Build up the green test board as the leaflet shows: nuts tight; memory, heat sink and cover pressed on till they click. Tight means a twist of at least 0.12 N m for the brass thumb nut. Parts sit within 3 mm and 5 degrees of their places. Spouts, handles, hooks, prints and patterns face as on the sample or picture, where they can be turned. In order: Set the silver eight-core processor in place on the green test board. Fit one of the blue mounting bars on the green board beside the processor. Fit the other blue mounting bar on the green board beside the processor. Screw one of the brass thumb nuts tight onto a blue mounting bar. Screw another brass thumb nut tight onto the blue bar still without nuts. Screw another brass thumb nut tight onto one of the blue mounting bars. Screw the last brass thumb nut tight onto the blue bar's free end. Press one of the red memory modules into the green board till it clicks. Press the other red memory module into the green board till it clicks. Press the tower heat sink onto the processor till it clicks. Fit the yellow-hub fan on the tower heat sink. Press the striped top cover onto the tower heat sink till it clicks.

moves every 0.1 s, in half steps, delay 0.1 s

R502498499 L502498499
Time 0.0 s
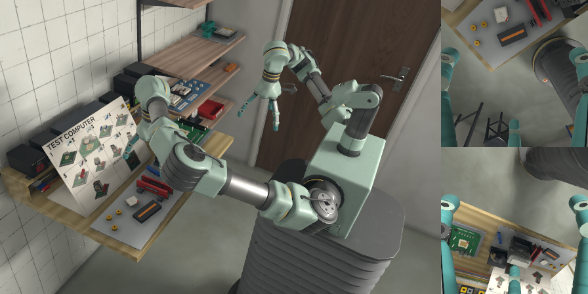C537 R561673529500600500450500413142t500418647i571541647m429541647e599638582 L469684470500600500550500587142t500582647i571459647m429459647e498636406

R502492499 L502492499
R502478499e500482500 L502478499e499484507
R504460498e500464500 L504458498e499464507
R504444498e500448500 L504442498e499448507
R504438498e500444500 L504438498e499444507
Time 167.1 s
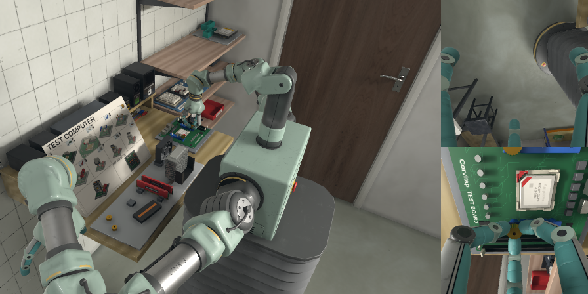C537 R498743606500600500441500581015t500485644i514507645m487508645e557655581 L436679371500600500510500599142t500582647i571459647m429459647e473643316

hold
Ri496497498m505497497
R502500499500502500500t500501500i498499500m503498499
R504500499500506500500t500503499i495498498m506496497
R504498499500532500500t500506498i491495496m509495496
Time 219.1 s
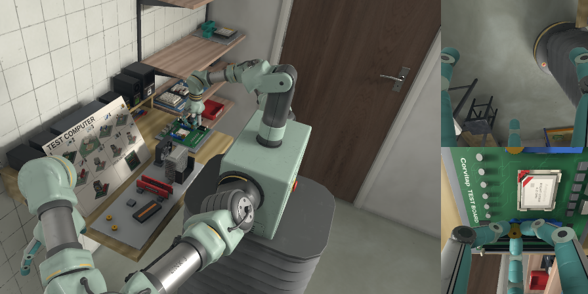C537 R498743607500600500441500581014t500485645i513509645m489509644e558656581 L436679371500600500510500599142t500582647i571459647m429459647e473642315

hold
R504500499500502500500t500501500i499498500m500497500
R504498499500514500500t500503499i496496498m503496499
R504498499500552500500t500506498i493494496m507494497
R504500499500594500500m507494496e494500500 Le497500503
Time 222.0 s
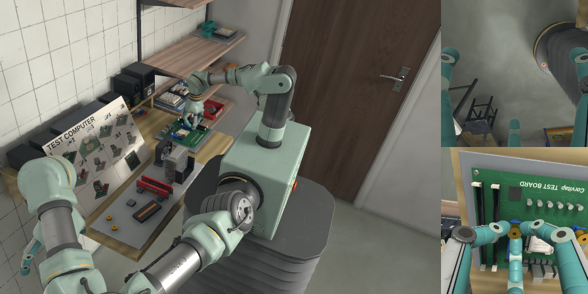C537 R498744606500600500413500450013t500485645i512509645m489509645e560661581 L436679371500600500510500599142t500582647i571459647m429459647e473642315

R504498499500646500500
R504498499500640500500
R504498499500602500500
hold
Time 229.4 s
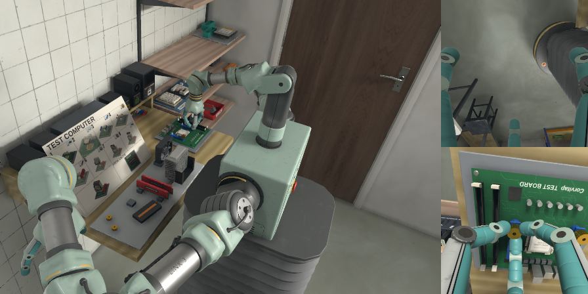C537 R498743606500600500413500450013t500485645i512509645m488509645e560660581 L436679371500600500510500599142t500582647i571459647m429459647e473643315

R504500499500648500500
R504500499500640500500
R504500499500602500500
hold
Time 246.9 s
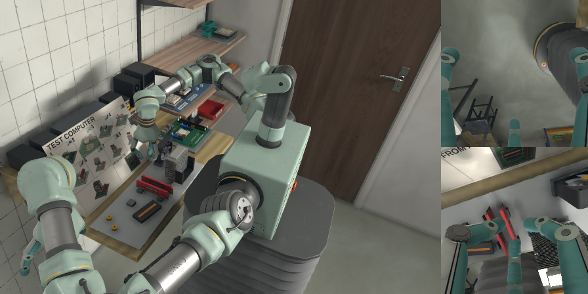C537 R455724513500600500594499533028t500478646i519511647m481511646e504649557 L436679371500600500510500599142t500582647i571459647m429459647e473642315

R445532375501486502500
R445532375501486502500
R445532375500486500500
R446534377498484501500
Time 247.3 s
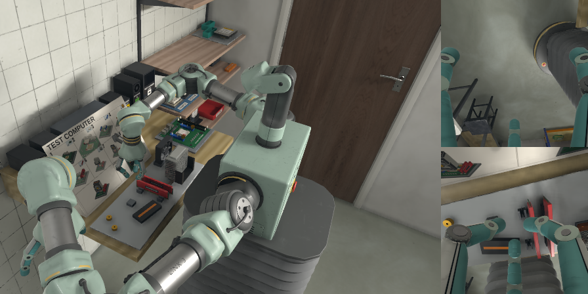C537 R445730493500600501591500541028t500478646i519511647m481511646e490653540 L436679371500600500510500599142t500582647i571459647m429459647e473642315

R446532377498484501500
R447534379499484503500
R449534385501486502500
R464540413501490502500
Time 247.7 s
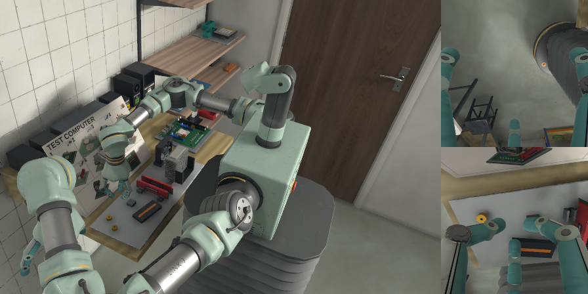C537 R436736472500600500587499549028t500478646i519511647m481511646e480659521 L436679371500600500510500599142t500582647i571459647m429459647e473642315

R479542446
R491532476
R499518492498498501500
R502504499
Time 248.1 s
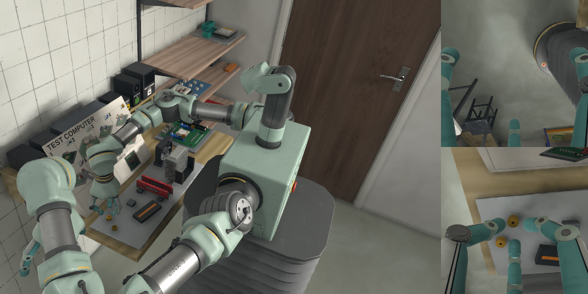C537 R432742463500600501586499552028t500478646i519511647m481511646e478663513 L436679371500600500510500599142t500582647i571459647m429459647e473642316

hold
hold
hold
hold
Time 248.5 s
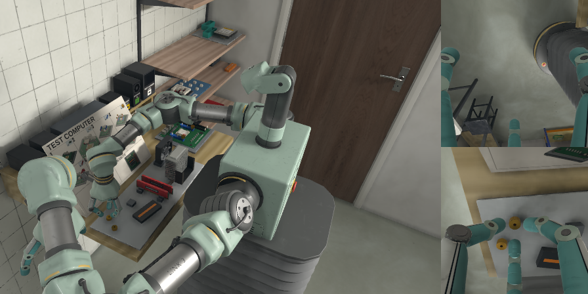C537 R432743463500600500585500552028t500478646i519511647m481511646e478663513 L436679371500600500510500599142t500582647i571459647m429459647e473642315

hold
R504496505
hold
hold
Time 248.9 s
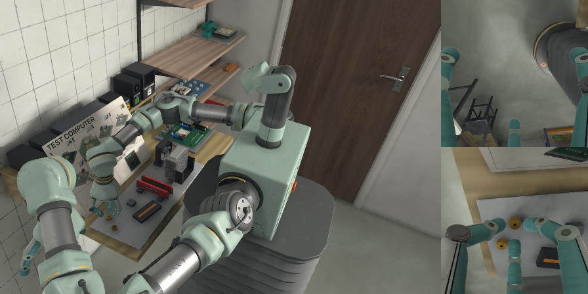C537 R432743463500600500585500552028t500478646i519511647m481511646e478663513 L436679371500600500510500599142t500582647i571459647m429459647e473642315

hold
R503498501
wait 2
R506512498
R509526496
R509534496
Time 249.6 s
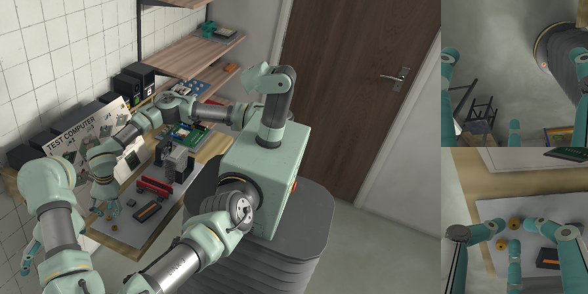C537 R432744463500600500585500552028t500478646i519511647m481511646e478664513 L436679371500600500510500599142t500582647i571459647m429459647e473642315

R506532500501500502500
R504520500
hold
hold
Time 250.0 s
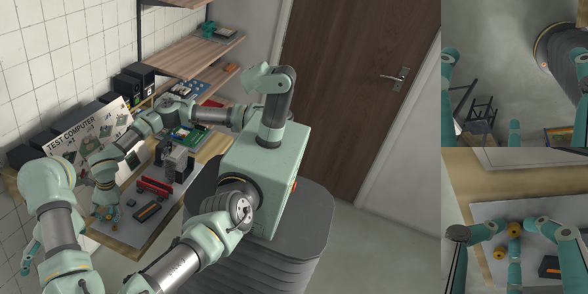C537 R433749463500600500585500552028t500478646i519511647m481511646e478668512 L436679371500600500510500599142t500582647i571459647m429459647e473642315

hold
Rt500504500i496498500m503498500
Ri495497499m504497500
Rt500504500
Rt500504500i495497500m504498500
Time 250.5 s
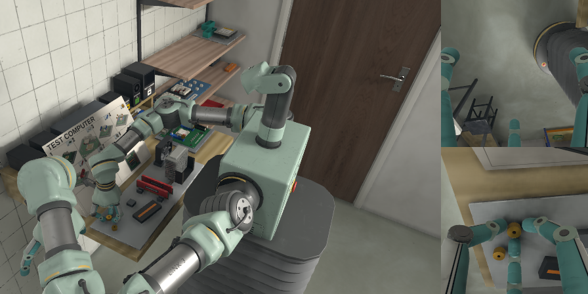C537 R433749463500600500585500552021t500481646i516509647m484509647e478668512 L436679371500600500510500599142t500582647i571459647m429459647e473642315

Rt500504500i496498500m504498500
Rt500505500i496498500m504498500
R503498501t500501499i498499499m502499499
Rt500504498i494496497m506497497
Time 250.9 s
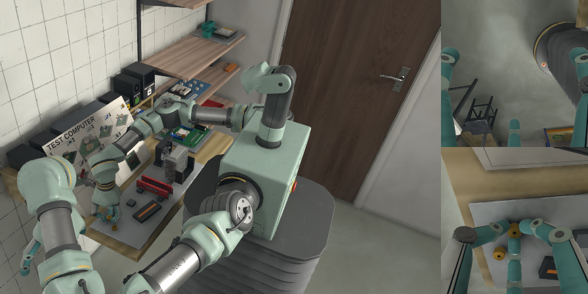C537 R433749463500600500585500552016t500484647i513508647m486508647e478668512 L436679371500600500510500599142t500582647i571459647m429459647e473642315

Rt500507496i490493494m510494494
Rt500509496i488493493m511494494
Ri489493494
hold
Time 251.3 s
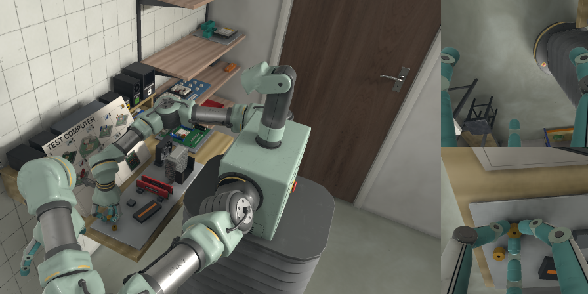C537 R433749463500600500585500552014t500485646i513507646m487507646e478668512 L436679371500600500510500599142t500582647i571459647m429459647e473642315

hold
R504480505500498500500
R508464516500494500500
R517454545500482500500
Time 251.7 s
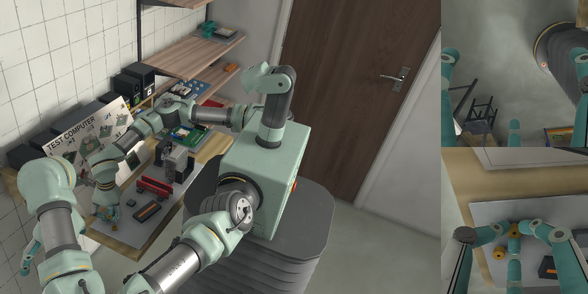C537 R433747463500600500585500553014t500485646i513507646m487507646e478666513 L436679371500600500510500599142t500582647i571459647m429459647e473642315

R528456579500468500500
R537456608500456500500
R543456623500448500500
R545454628500446500500
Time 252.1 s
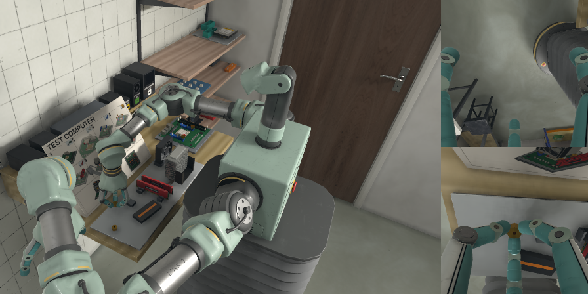C537 R437741475499600500574500567014t500485646i513507646m487507646e481661523 L436679371500600500510500599142t500582647i571459647m429459647e473642315

R548454629499446498500
R548454629499446498500
R548454629499446498500
R547454632500444500500
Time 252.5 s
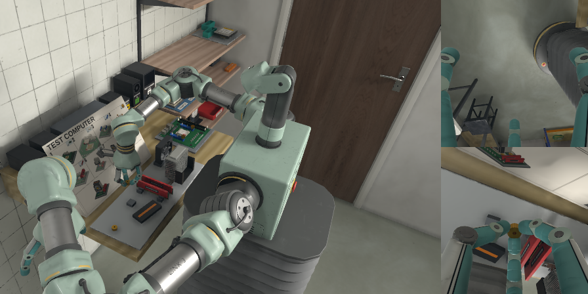C537 R445733499500600500547500588014t500485646i513507646m487507646e493651545 L436679371500600500510500599142t500582647i571459647m429459647e473642315

R547454632500444500500
R548454631500444500500
R548456629500444500500
R548456629500444500500
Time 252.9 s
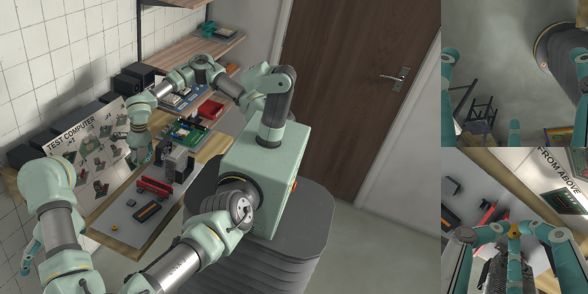C537 R451727518499600500521501598014t500485646i513507646m487507646e504645556 L436679371500600500510500599142t500582647i571459647m429459647e473642315

R547460632500444500500
R547466634502444499500
R548476636502444499500
R548486636500442500500
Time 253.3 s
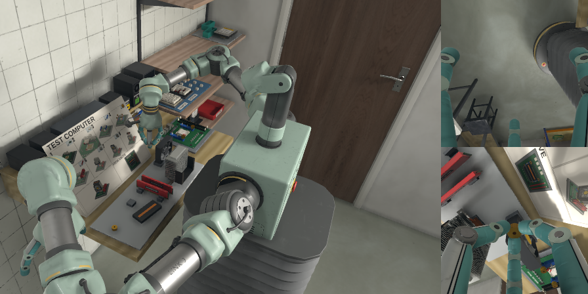C537 R459721542500600500486500599014t500485646i513507646m487507646e522639568 L436679371500600500510500599142t500582647i571459647m429459647e473642315

R548494636500442500500
R548508636500442500500
R547520634500442500500
R545538628500444500500
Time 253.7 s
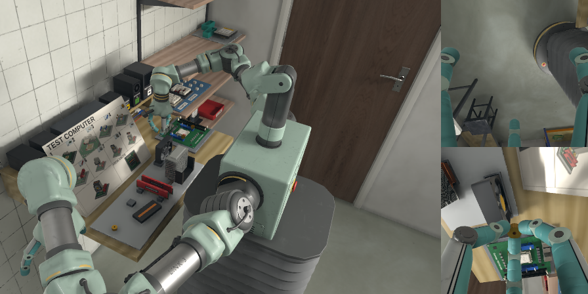C537 R467721564500600499455501589014t500485646i513507646m487507646e534640574 L436679371500600500510500599142t500582647i571459647m429459647e473642315

R546554624502446499500
R543564616502450499500
R538570605503454501500
R528564579501466502500
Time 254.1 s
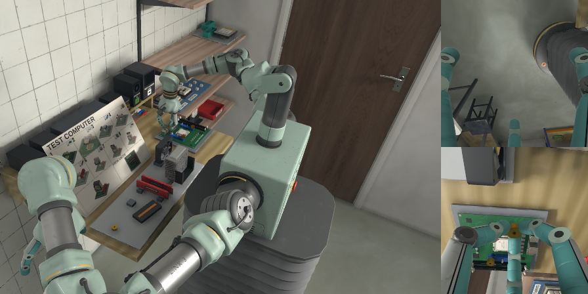C537 R473730582500600499434501575014t500485646i513507646m487507646e538645577 L436679371500600500510500599142t500582647i571459647m429459647e473642315

R520556552501478502500
R512536525500488500500
hold
hold
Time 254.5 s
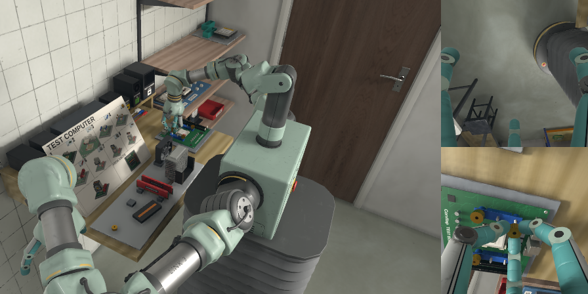C537 R476739591500600499425501566014t500485646i513507646m487507646e539651578 L436679371500600500510500599142t500582647i571459647m429459647e473642315

hold
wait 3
R499496498
hold
hold
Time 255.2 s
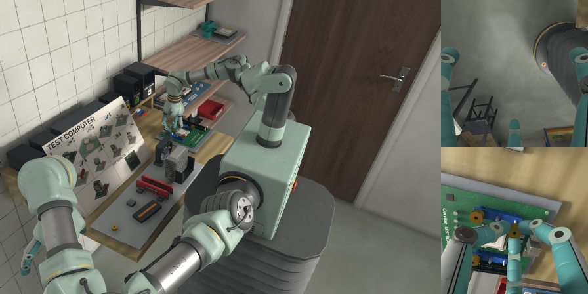C537 R475739591500600499424501565014t500485646i513507646m487507646e539651577 L436679371500600500510500599142t500582647i571459647m429459647e473642315

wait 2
R502504499
R499510498
R499514498
R500512500
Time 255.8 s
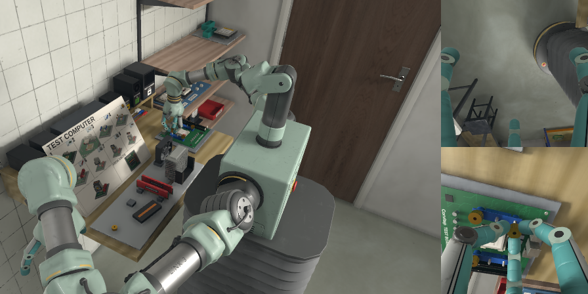C537 R475740591500600499424500565014t500485646i513507646m487507646e539652577 L436679371500600500510500599142t500582647i571459647m429459647e473642315

R502512499
R504510499501508502500
R504506499500546500500
R502502499500590500500
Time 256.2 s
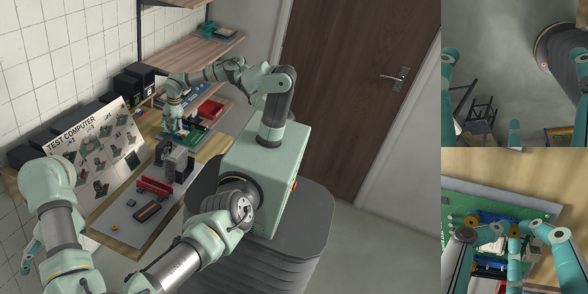C537 R475743591500600499426500567014t500485646i512507646m487507646e538653577 L436679371500600500510500599142t500582647i571459647m429459647e473642315

R502500499500626500500
R502500499500640500500e495502498
R502500499500646500500
R502498499497648499500
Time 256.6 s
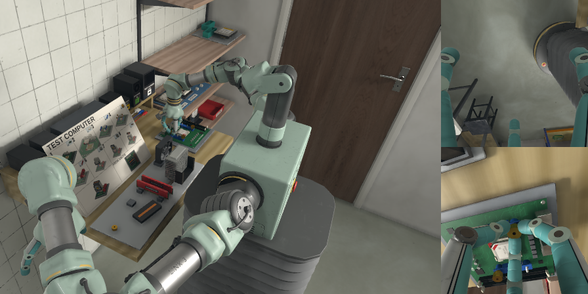C537 R475743591499600500474500596013t500485646i513506646m488508646e538654577 L436679371500600500510500599142t500582647i571459647m429459647e473642315

R502498499497648499500i489496494
R502500499500648500500
R502500499500648500500
R502498499499648498500
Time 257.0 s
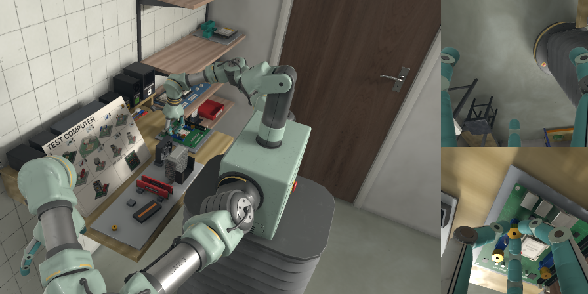C537 R475743591499600499562501579013t500485646i513507646m488508646e539655577 L436679371500600500510500599142t500582647i571459647m429459647e473642315

R502498499499648498500
R502498499499650498500m509492494
R502498499500650500500e496506501
R502500499500648500500
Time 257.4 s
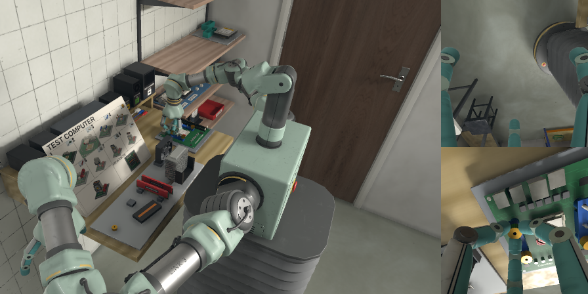C537 R475743591500600499598500518013t500485646i513507646m488508646e539656578 L436679371500600500510500599142t500582647i571459647m429459647e473642315

R502498499500648500500
R502498499499648498500
R501498497499648498500
R502498499499648498500
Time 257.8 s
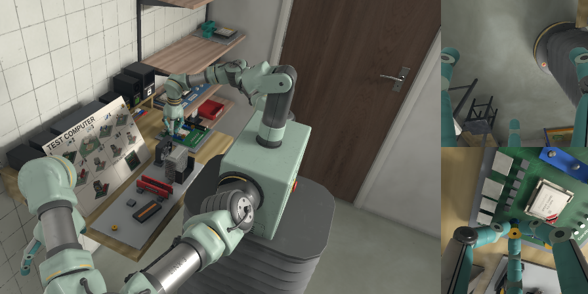C537 R475743591500600499572500431013t500485646i513507646m487507646e539657578 L436679371500600500510500599142t500582647i571459647m429459647e473642315

R502498499500648500500e496504500
R502498499500648500500
R501498497500648500500
R501498497497650499500
